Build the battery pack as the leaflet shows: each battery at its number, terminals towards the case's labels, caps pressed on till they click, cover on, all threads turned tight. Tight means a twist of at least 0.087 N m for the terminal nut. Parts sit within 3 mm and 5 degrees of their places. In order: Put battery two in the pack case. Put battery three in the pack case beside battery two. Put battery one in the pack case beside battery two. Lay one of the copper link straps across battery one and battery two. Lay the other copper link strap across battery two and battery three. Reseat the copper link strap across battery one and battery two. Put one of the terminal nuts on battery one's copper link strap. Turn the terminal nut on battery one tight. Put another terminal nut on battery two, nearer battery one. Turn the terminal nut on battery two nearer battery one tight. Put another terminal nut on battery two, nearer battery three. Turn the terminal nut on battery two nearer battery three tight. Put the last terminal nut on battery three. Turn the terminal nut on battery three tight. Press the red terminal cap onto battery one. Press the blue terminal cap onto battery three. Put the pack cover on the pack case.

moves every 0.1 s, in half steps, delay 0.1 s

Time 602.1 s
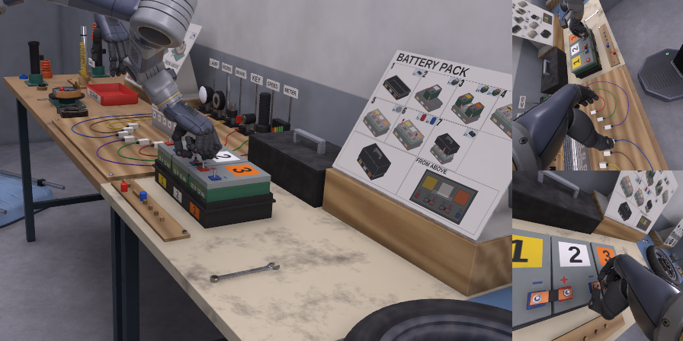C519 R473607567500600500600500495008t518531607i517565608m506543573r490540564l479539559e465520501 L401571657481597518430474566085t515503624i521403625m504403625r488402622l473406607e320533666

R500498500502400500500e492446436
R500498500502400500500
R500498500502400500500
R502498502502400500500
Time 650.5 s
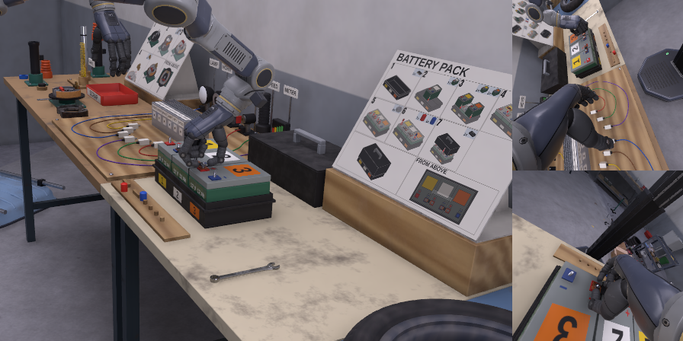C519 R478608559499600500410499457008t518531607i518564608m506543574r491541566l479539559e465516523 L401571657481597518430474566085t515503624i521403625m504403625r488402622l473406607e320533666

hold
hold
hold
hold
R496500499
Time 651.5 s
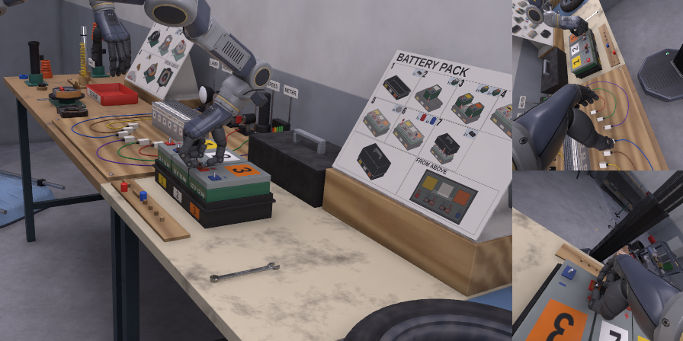C519 R477608560499600500410499457008t518531607i518564608m506543574r491541566l479539559e465516523 L401571657481597518430474566085t515503624i521403625m504403625r488402622l473406607e320533666

hold
Rt500504500i501494500
Ri501494500
Rt501497500i501494500
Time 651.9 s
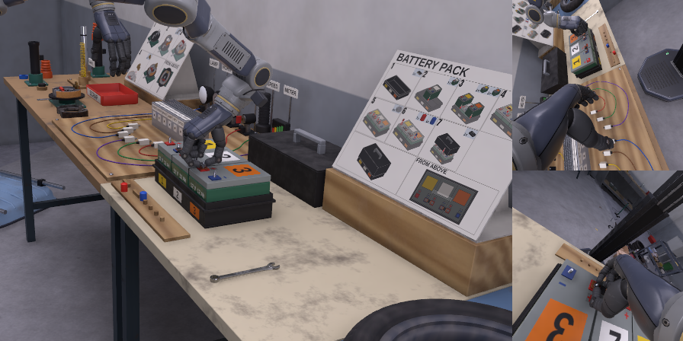C519 R478608560499600500410499457001t517535607i519558608m506543574r491541566l479539559e465516523 L401571657481597518430474566085t515503624i521403625m504403625r488402622l473406607e320533666

Ri500499499
Rt500500499i500498498m500500499r500500499
Rt500504498i501496497m500500497r500500497l500500498
R500500498t500506497i501494497l501500497
Rm500500497r499500497
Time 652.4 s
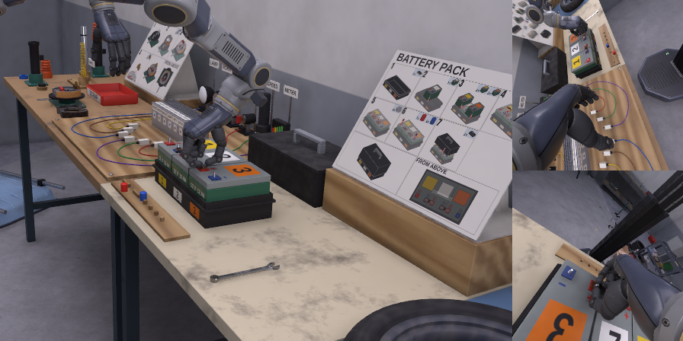C519 R477608560499600500410499457001t518534606i519556608m506543573r491541565l479539559e465516523 L401571657481597518430474566085t515503624i521403625m504403625r488402622l473406607e320533666

R500500498500512500500t500505498i501493497m500500497r499500497l501501497
R500500498500548498500m500500497
R500500498500580498500m500500497r500500497l500500498
R500500498500592500500i501493496m500500497r500501497l500500498
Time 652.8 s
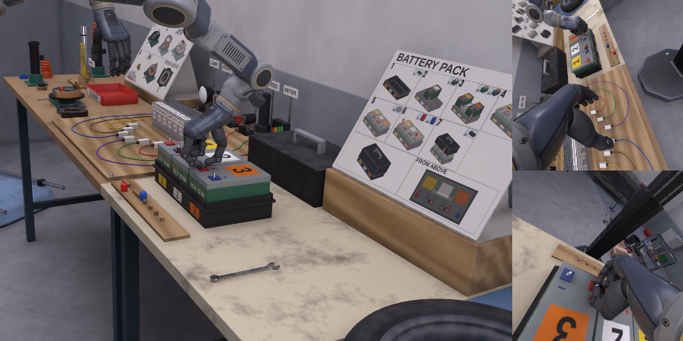C519 R477608560500600500404500472000t518535606i519556608m506543569r490541562l479540555e465516520 L401571657481597518430474566085t515503624i521403625m504403625r488402622l473406607e320533666

R502500498500594500500t501505498m500500497l500500498
R503500496500594500500m500500497r500501497l500501498
R501500496502594500500
R501500496502594500500m500501498r500501498l500501498
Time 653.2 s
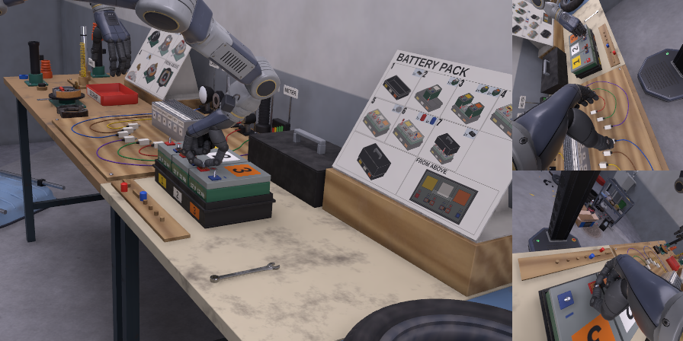C519 R478608560500600499409500540000t517535606i519555608m506543566r490541559l479540553e466516502 L401571657481597518430474566085t515503624i521403625m504403625r488402622l473406607e320533666

R501500496500594500500
R499500496500594500500
R499500496500594500500m500501499r500501499l500501499
R497502495500594500500
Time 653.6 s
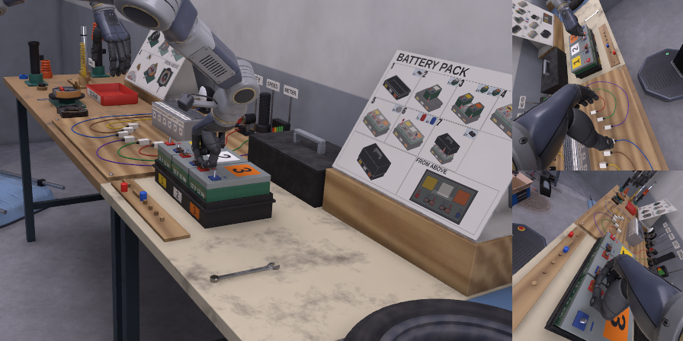C519 R479608560500600499457501590000t517535606i519555608m506544564r490542557l478541551e462513483 L401571656481597518430474566085t515503624i521403625m504403625r488402622l473406607e320533666

R497500495502586500500
R495500495502560500500
R494502497500536500500
R494502497498528500500
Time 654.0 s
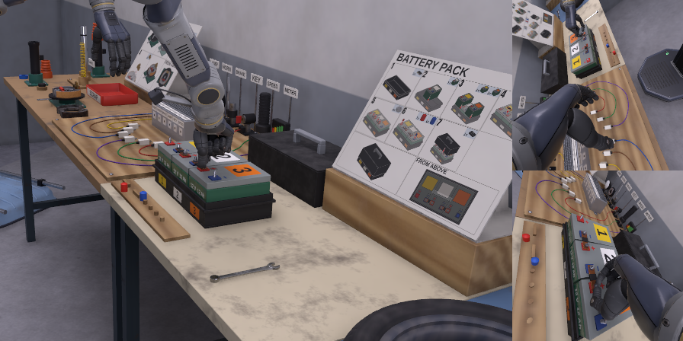C519 R479608559499600500516500599000t517535606i519555608m506545563r490543556l478542550e461502481 L401571656481597518430474566085t515503624i521403625m504403625r488402622l473406607e320533666

R494500497500526500500
R494502497500524500500
R494500499500524500500
R494500499500530500500e506490525
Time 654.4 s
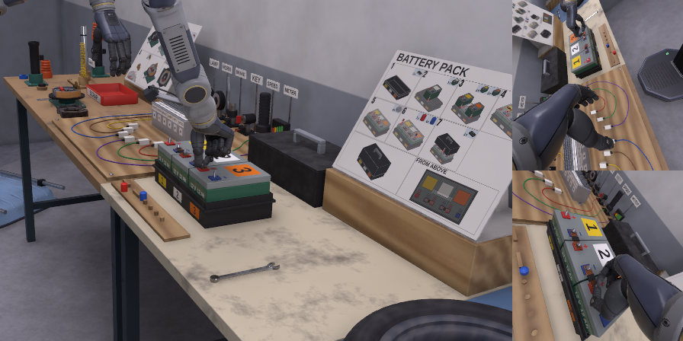C519 R479608559499600500536500593000t517535606i519555608m506545563r490543556l478542550e463495488 L401571657481597518430474566085t515503624i521403625m504403625r488402622l473406607e320533666

R494500499500552500500e505502519
R494502499498576500500e506520511
R494502499498588500500e503556494
R492502499498592500500e493604470
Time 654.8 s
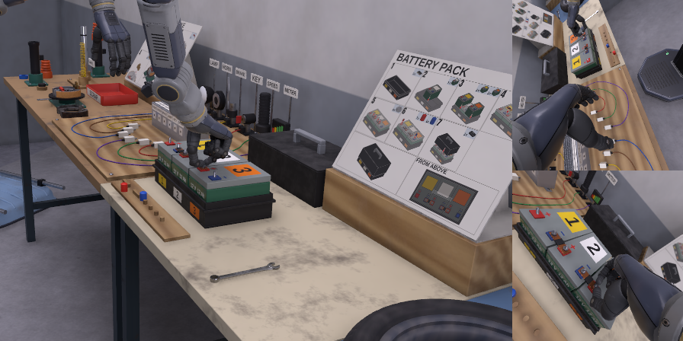C519 R479608559500600501569499572000t517535606i519555608m506545563r490543556l478542550e464495491 L401571656481597518430474566085t515503624i521403625m504403625r488402622l473406607e320533666

R492502499498594502500e485626477
R492504499500594502500
R492504501500592500500
R492502501498592500500e498570562
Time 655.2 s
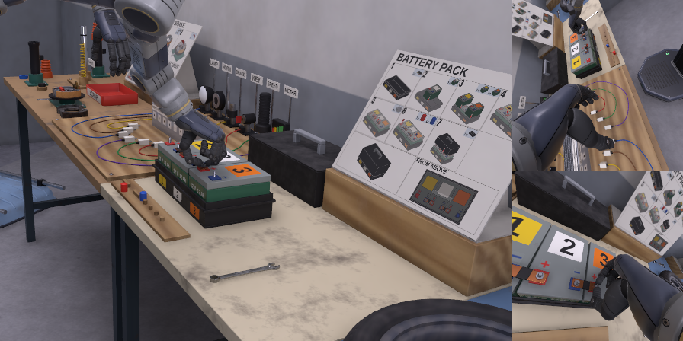C519 R479608558500600501600500510000t517535606i519555608m506545563r490543556l478542550e462518488 L401571656481597518430474566085t515503624i521403625m504403625r488402622l473406607e320533666

R491502503498594502500e497560570
R491504503500590502500e497544570
R493504503500558500500e500520549
hold
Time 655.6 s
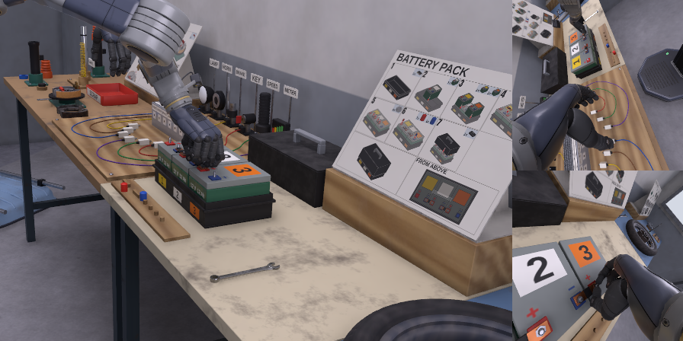C519 R478608558500600500582500443000t517535606i519555608m506545563r490543556l478542550e461530500 L401571657481597518430474566085t515503624i521403625m504403625r488402622l473406607e320533666

hold
R496502501500500502500
hold
hold
